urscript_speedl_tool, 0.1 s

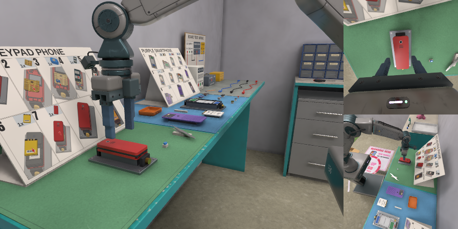R -117 170 502, -1 100 0, 44 1 90, 59. Camera 255, 0 27 96, 100 1 0

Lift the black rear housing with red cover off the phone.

speedl(in_tool([0.010, 0.010, 0.104, 0.02, 0.00, 0.03]), a=5)
rq_move(118)
